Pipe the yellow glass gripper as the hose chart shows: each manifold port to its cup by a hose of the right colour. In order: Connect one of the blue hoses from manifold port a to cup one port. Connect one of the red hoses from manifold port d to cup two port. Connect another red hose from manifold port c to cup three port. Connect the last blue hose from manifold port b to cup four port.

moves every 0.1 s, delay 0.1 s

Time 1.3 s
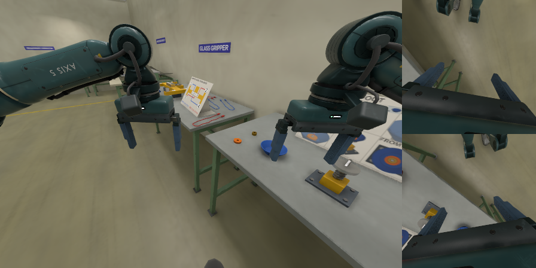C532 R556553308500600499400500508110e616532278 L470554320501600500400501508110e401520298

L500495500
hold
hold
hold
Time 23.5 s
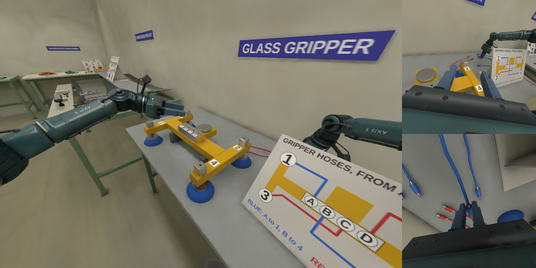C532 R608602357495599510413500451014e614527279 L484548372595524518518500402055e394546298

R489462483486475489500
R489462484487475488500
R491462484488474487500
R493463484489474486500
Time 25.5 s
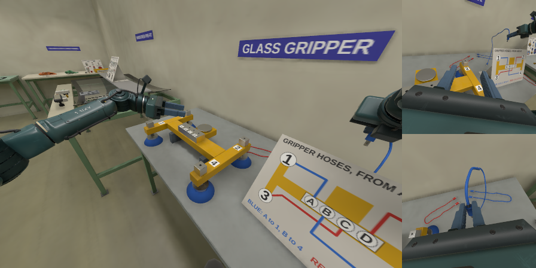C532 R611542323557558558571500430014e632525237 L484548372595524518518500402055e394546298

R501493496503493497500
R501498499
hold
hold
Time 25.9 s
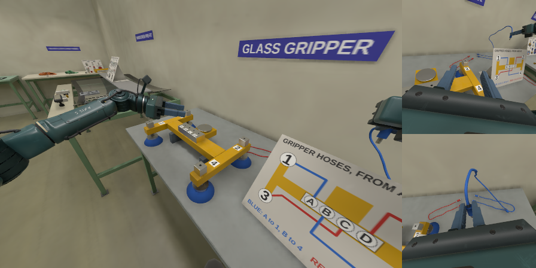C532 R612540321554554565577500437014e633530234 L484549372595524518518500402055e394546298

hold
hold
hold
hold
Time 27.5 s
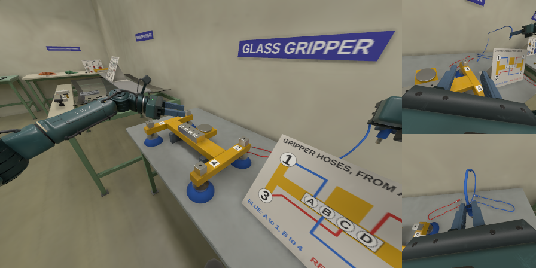C532 R612540321554554565577500436014e633530234 L484549372595524518518500402055e394546298

hold
hold
hold
hold
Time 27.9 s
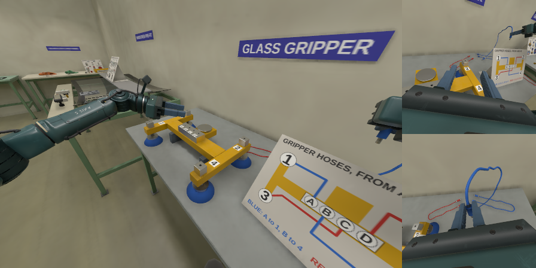C532 R612540321554554565577500436014e633530234 L484549372595524518518500402055e394546298

hold
hold
hold
hold
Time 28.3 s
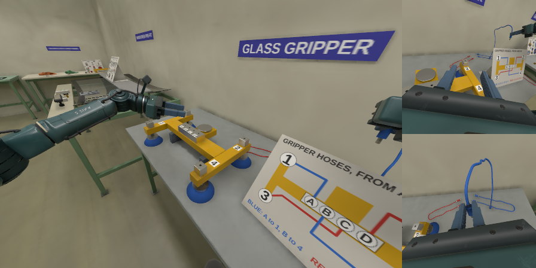C532 R612540321554554565577500436014e633530234 L484549372595524518518500402055e394546298

hold
hold
hold
hold
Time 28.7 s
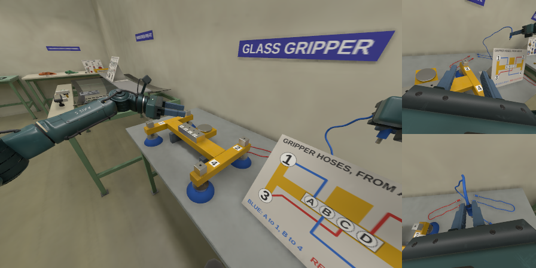C532 R612540321554554565577500436014e633530234 L484549372595524518518500402055e394546298

hold
hold
hold
hold
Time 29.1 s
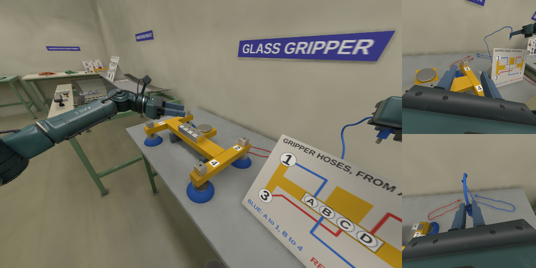C532 R612540321554554565577500436014e633530234 L484549372595524518518500402055e394546298

hold
hold
hold
hold
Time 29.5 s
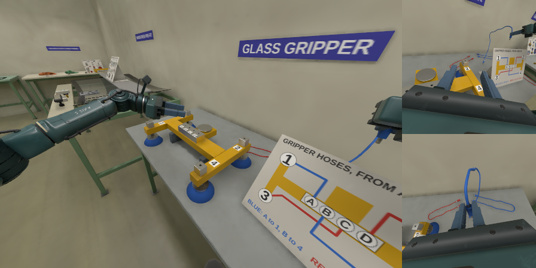C532 R612540321554554565577500436014e633530234 L484549372595524518518500402055e394546298

hold
hold
hold
hold
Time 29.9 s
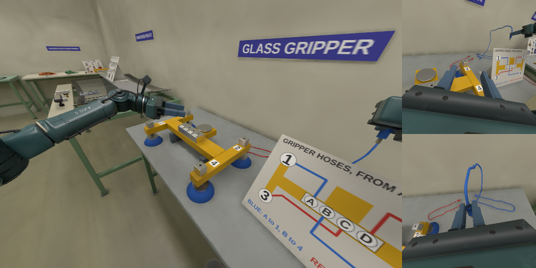C532 R612540321554554565577500436014e633530234 L484549372595524518518500402055e394546298

hold
hold
hold
hold
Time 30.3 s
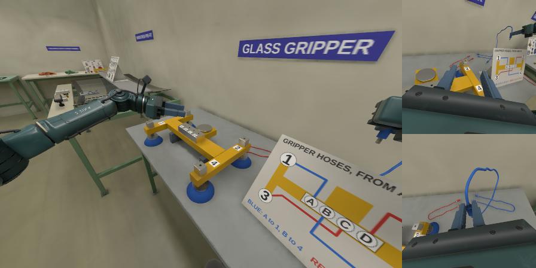C532 R612540321554554565577500436014e633530234 L484549372595524518518500402055e394546298

hold
hold
hold
hold
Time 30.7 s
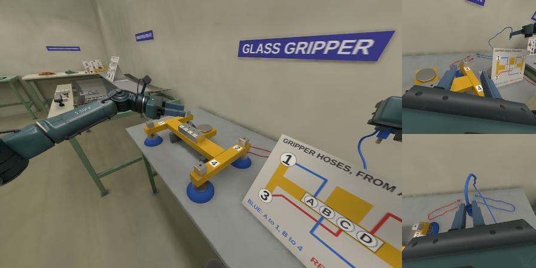C532 R612540321554554565577500436014e633530234 L484549372595524518518500402055e394546298

hold
hold
hold
hold
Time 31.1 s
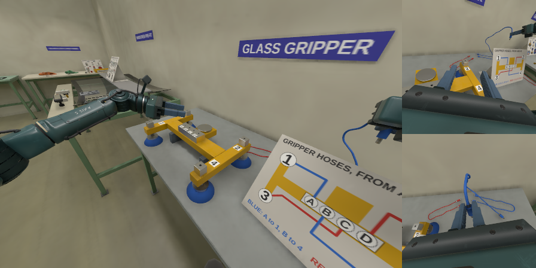C532 R612540321554554565577500436014e633530234 L484549372595524518518500402055e394546298

hold
hold
hold
hold
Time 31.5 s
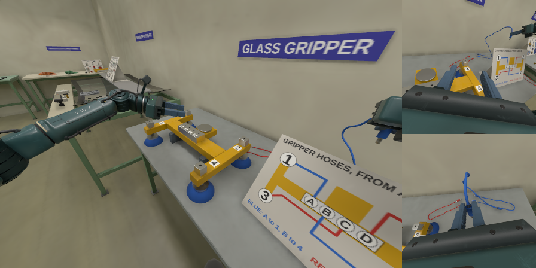C532 R612540321554554565577500436014e633530234 L484549372595524518518500402055e394546298

hold
hold
hold
hold
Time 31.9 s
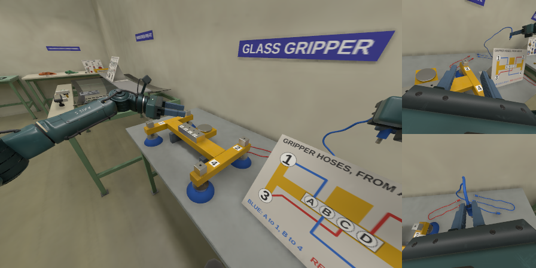C532 R612540321554554565577500436014e633530234 L484549372595524518518500402055e394546298

hold
hold
hold
hold
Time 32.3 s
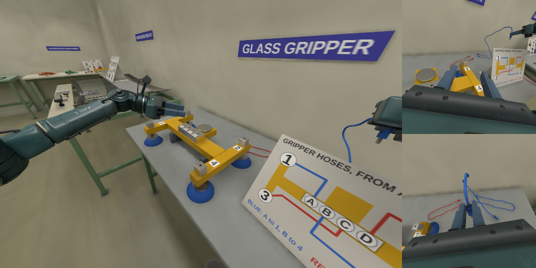C532 R612540321554554565577500436014e633530234 L484549372595524518518500402055e394546298

hold
hold
hold
hold
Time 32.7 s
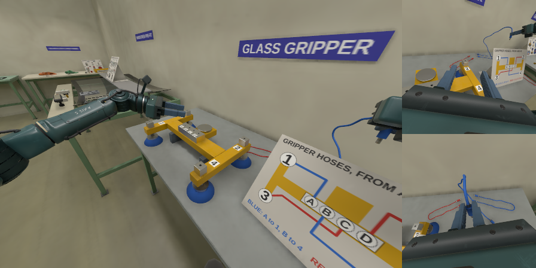C532 R612540321554554565577500436014e633530234 L484549372595524518518500402055e394546298

hold
hold
hold
hold
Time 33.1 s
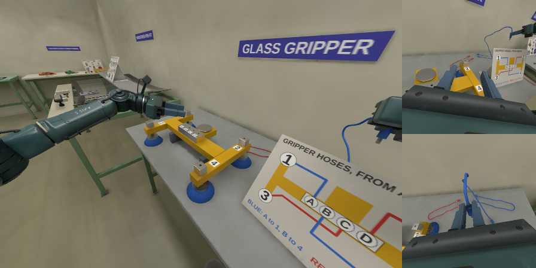C532 R612540321554554565577500436014e633530234 L484549372595524518518500402055e394546298

hold
hold
hold
hold
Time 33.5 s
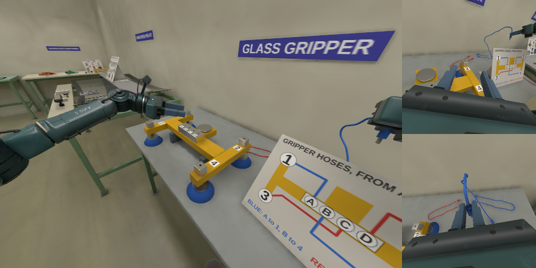C532 R612540321554554565577500436014e633530234 L484549372595524518518500402055e394546298

hold
hold
hold
R500493500501500500500
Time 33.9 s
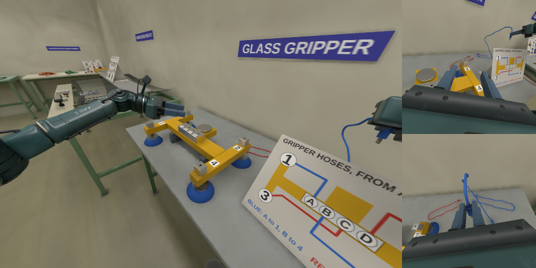C532 R612540321554554565577500436014e633530234 L484549372595524518518500402055e394546298

R500485500
R500478500501500499500
R500474500
R500471500502500499500
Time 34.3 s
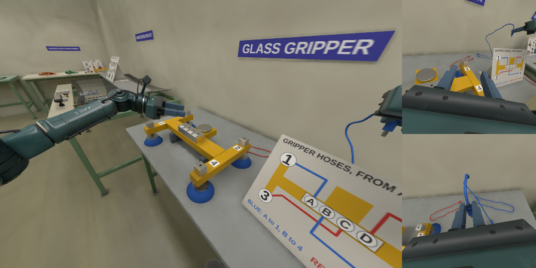C532 R612532321554553565577500436014e633527235 L484549372595524518518500402055e394546298

R500471500502500498500
R500471500502500498500
R500471500
R500471500502500499500e495485501
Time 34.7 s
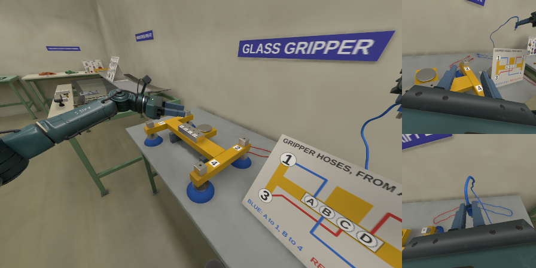C532 R612520322555551566577500436014e631522237 L484549372595524518518500402055e394546298

R500472500502500498500
R500472500502500498500
R500472500
R500472500502500499500
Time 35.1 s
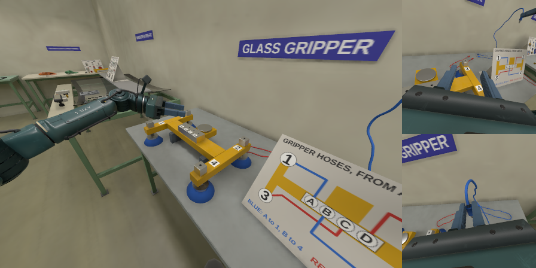C532 R612508322556549567577500436014e629516238 L484548372595524518518500402055e394546298

R500471500502500498500
R500471500502500498500
R500471500e493485501
R499471500502500499500e492484500
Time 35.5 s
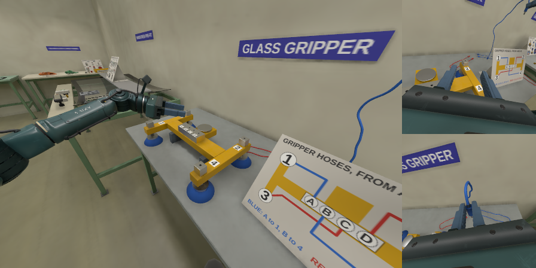C532 R612496322557546569577500436014e626510239 L484548372595524518518500402055e394546298

R500471500502500498500
R500472500
R500472500502499498500
R500472500
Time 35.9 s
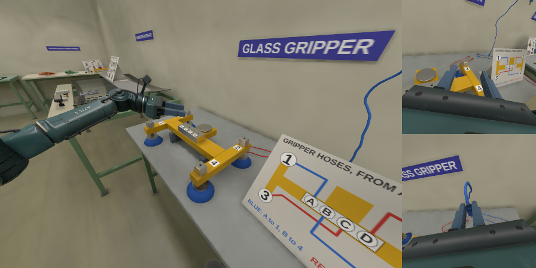C532 R612484322557543570577500437014e623504240 L484548372595524518518500402055e394546298

R500471500502500499500
R500471500502500499500
R500472500502500498500
R500472500e488484501
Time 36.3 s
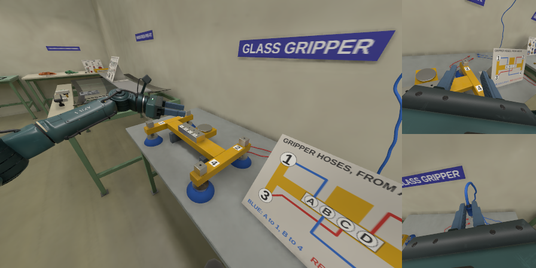C532 R612472322558541571578500437014e619499241 L484548372595524518518500402055e394546298

R499471501502500498500e487483501
R499471500
R500472500502500499500
R500472500502500499500
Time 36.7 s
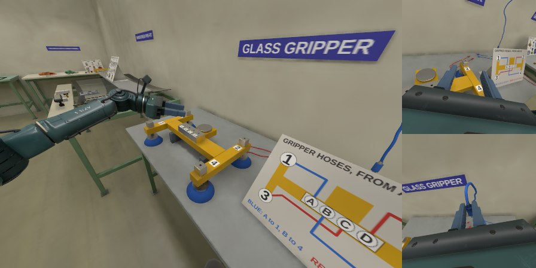C532 R612460322558539571577500437014e614492242 L484548372595524518518500402055e394546298

R500471501502500498500
R500471500
R500471500502500498500
R500471500
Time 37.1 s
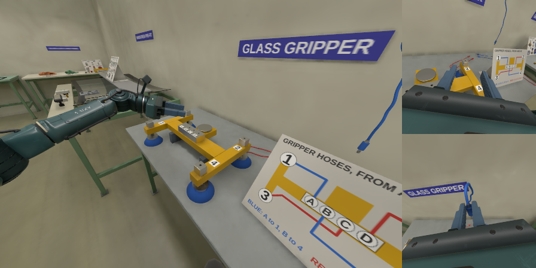C532 R612448322559536572577500437014e608487244 L484548372595524518518500402055e394546298

R500472501502500498500
R499473501
R499476501502500499500
R500480500
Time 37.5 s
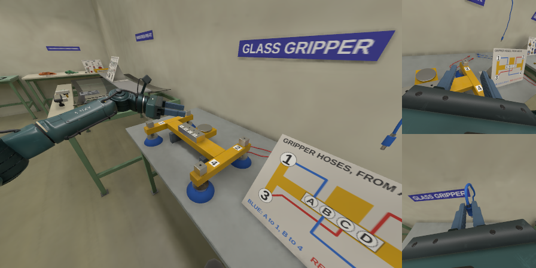C532 R612437322560534573577500437014e600481246 L484548372595524518518500402055e394546298

R500486500501500499500 L502499498
R495492502501499499500 L510496491500502500500
R489497504501498499500 L520492482500503500500
R483500505500497500500 L532487472500505500500
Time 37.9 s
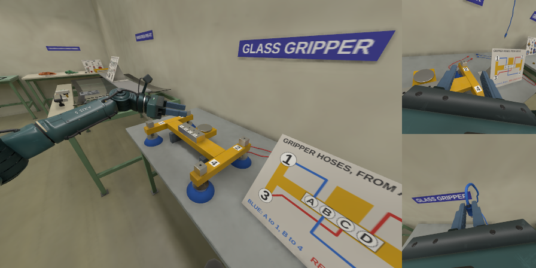C532 R610433323559532574578500438014e596479247 L488547368596524516516500401055e394546298

R479500506500496500500 L537485467500505500500
R477500506500495500500 L532488471500505500500
R477500506500495500500 L522491480
R474500507500494500500 L511496490500502500500
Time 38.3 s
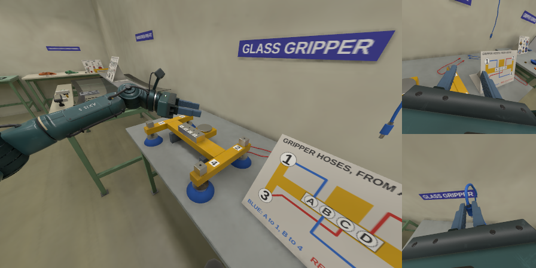C532 R601433325554532578582500443014e594478249 L501542357597524510510500401055e396543299

R470500509500494500500 L504498496
R465500510500493500500e488495503
R463500510500493500500
R475500506500495500500
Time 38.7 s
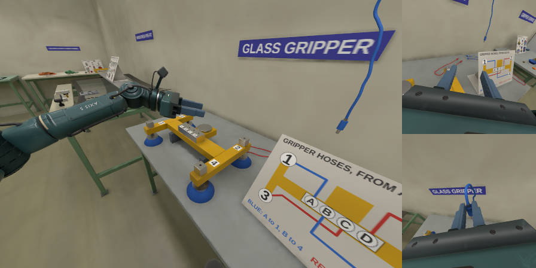C532 R587433329547532582587500451014e589476250 L502541356597524509509500400055e396543299

hold
hold
hold
R500499500
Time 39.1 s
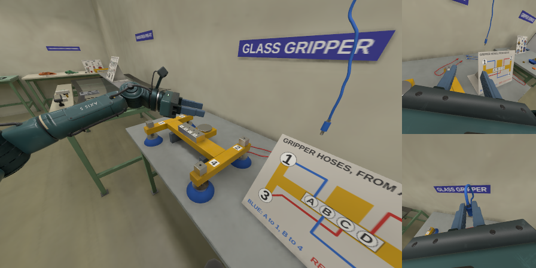C532 R585433330545533583588500453014e589476251 L502541356597524509509500400055e396543299

hold
R499500500
R487500504500497499500
R469500509500494499500
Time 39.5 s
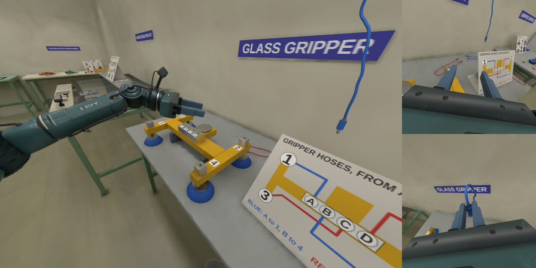C532 R583433330544533584589500454014e588476251 L502541356597524509509500400055e396543299

R456500512500492500500
R453500512500491500500
R456500512500490500500
R458500512500491500500
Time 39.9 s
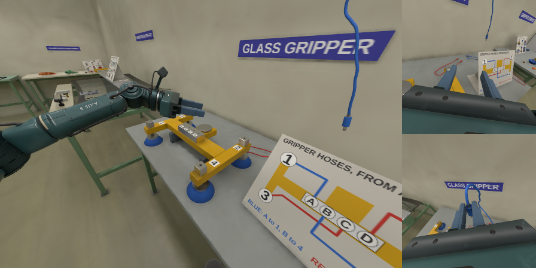C532 R565433335533533588594500465014e580474255 L502541356597524509509500400055e396543299

R460500511500492500500
R463500509501492500500
R470500508501493500500
R475500507500495500500
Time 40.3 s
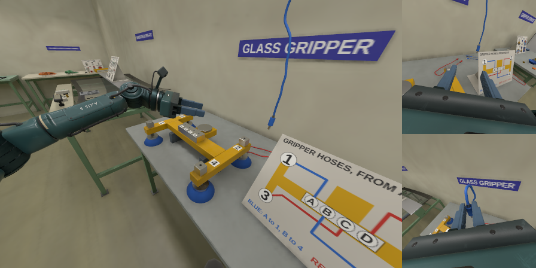C532 R550433339523532592597500475014e573474258 L502541356597524509509500400055e396543299

R477499506500495500500
R478499505500496500500
R481500505500496500500
R482500505500496500500
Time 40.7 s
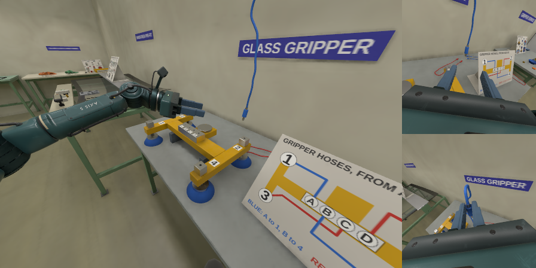C532 R541433342518533593598500481014e567473260 L502541356597524509509500400055e396543299

R487500504
R494500502501499500500
hold
hold
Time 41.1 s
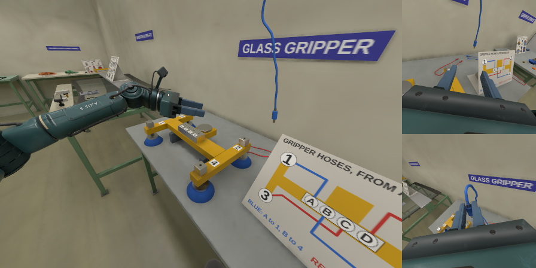C532 R537433343515532593599500484014e565474261 L502541356597524509509500400055e396543299

hold
hold
hold
hold
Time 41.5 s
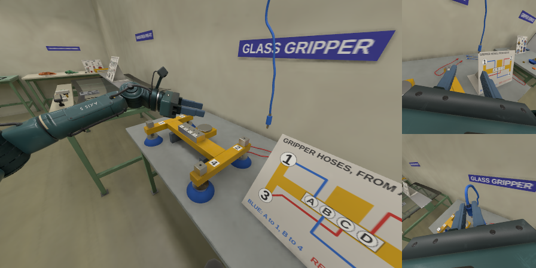C532 R537433343515532593599500484014e565474261 L502541356597524509509500400055e396543299

hold
hold
hold
hold
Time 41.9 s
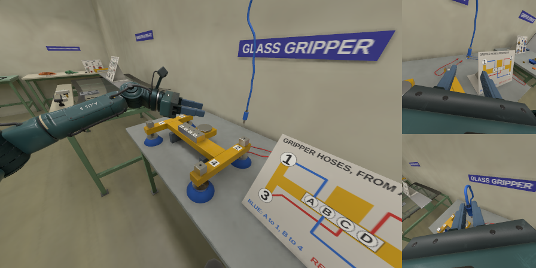C532 R537433343515532593599500484014e565474261 L502541356597524509509500400055e396543299

hold
hold
hold
hold
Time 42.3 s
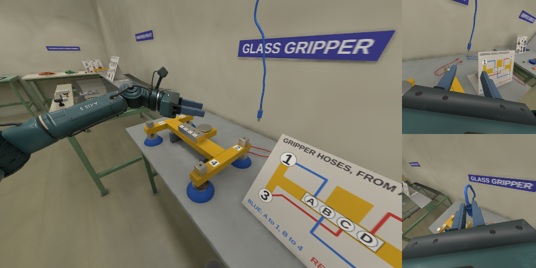C532 R537433343515532593599500484014e565474261 L502541356597524509509500400055e396543299

hold
hold
hold
hold
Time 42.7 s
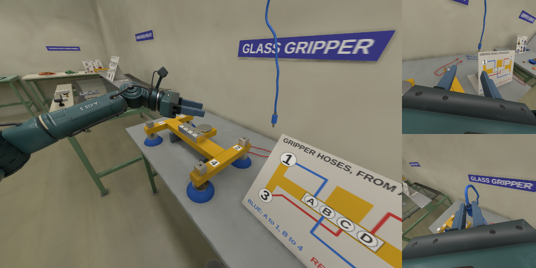C532 R537433343515532593599500484014e565474261 L502541356597524509509500400055e396543299

hold
hold
hold
hold
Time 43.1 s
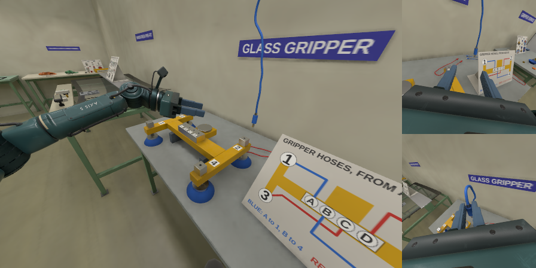C532 R537433343515532593599500484014e565474261 L502541356597524509509500400055e396543299

hold
hold
hold
hold
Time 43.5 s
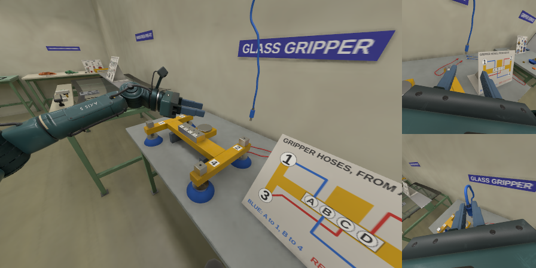C532 R537433343515532593599500484014e565474261 L502541356597524509509500400055e396543299

hold
hold
hold
hold
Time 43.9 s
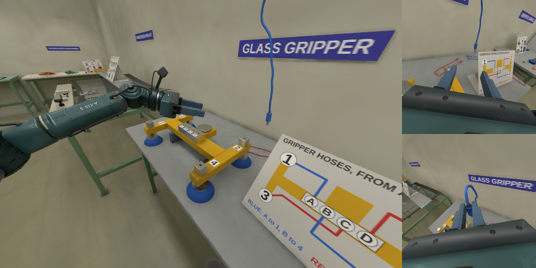C532 R537433343515532593599500484014e565474261 L502541356597524509509500400055e396543299

hold
hold
hold
hold
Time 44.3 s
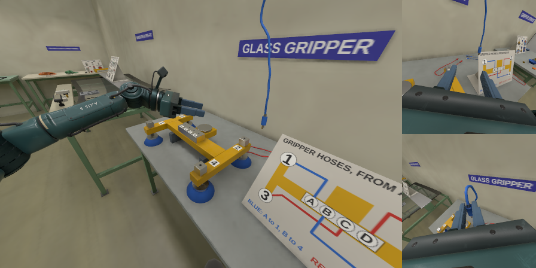C532 R537433343515532593599500484014e565474261 L502541356597524509509500400055e396543299

hold
hold
hold
hold
